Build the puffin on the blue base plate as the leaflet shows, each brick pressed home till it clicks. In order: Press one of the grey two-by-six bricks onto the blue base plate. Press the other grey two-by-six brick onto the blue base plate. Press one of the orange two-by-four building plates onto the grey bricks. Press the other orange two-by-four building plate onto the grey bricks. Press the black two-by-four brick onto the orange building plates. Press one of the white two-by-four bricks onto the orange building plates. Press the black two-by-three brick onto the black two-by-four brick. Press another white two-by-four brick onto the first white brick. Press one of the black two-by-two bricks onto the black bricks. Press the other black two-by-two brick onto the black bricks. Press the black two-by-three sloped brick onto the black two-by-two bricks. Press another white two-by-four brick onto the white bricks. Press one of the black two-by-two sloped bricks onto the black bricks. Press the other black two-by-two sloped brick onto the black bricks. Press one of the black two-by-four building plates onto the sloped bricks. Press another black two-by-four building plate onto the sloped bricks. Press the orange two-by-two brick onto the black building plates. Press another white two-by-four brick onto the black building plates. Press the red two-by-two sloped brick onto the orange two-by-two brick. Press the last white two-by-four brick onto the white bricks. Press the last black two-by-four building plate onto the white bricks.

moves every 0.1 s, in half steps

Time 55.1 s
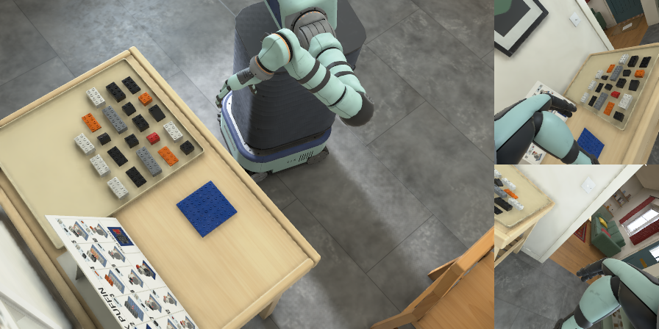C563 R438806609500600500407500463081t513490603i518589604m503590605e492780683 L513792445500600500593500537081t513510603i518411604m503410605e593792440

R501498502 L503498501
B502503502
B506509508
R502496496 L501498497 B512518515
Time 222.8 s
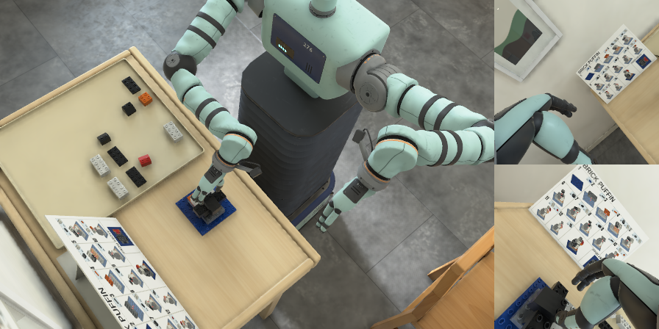C563 R497835394498600500424498435044t513511604i518568605m504568605e475797471 L565757353500600500572500570081t513510603i518411604m503410605e647741391

R485498537500482500500t500489500i500511500m500511500
R476500552500474500500t500484500i500516500m500516500
R472500562500466500500t500485500i500514500m500514500
R471498563502462499500
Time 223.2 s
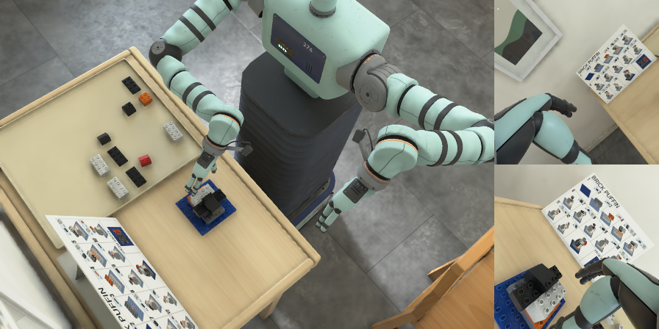C563 R492835405498600499440498420079t513494604i518586605m504585606e464799483 L565757353500600500572500570081t513510603i518411604m503410605e647741391

R471500560502462499500
R475500558502462499500
R475500555502462499500
R474502554502464499500
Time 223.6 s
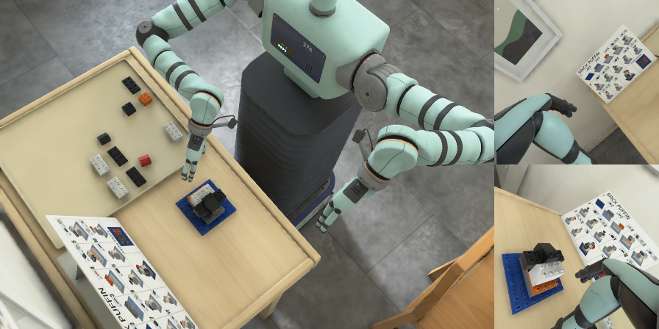C563 R486836418498600499466499406081t513492604i518585606m504586605e454799500 L565757353500600500572500570081t513510603i518411604m503410605e647742391

R474506554502462499500
R476508552502462499500
R476510552501462497500
R477510550499462498500
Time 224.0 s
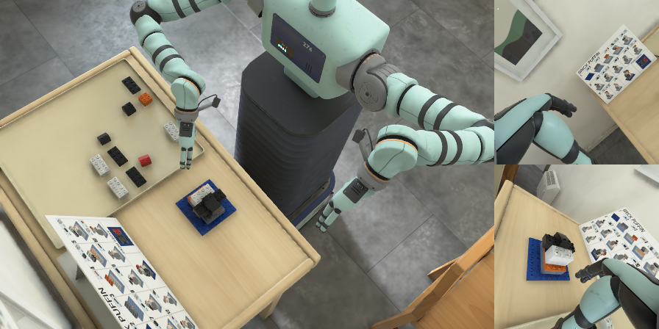C563 R481838429499600499495499400081t513492604i518585606m504586605e448798516 L565757353500600500572500570081t513510603i518411604m503410605e647742391

R477512550500462500500
R475514551502464499500
R475514551502464499500
R476516552502462499500
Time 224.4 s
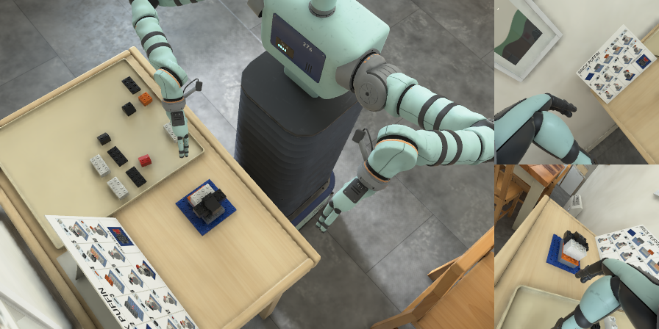C563 R476841440499600499523500403081t513492604i518585606m504586605e446794530 L565757353500600500572500570081t513510603i518411604m503410605e647742391

R475516555502462499500
R474518556500462500500
R475522558500462500500
R477530554502464499500
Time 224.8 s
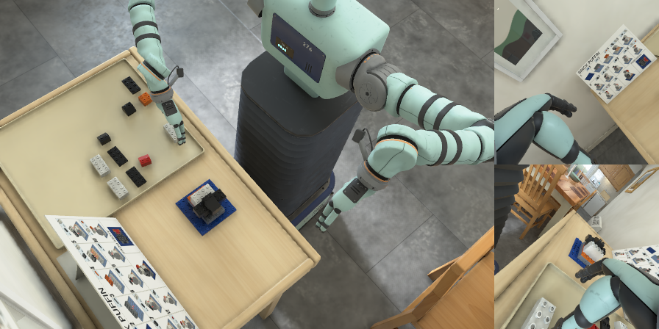C563 R470847452500600499550500413081t513492604i518585606m504586605e446790541 L565757353500600500572500570081t513510603i518411604m503410605e647741391

R479534546502468499500
R486532530502482499500
R495526515
R499514506501498502500
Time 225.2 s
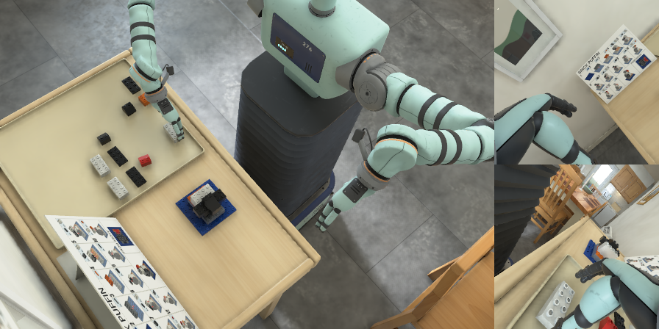C563 R467854457501600500559500420081t513492604i518585606m504586605e447792545 L565757353500600500572500570081t513510603i518411604m503410605e647741391

hold
hold
hold
R502510503t500507501i500498500m500496500
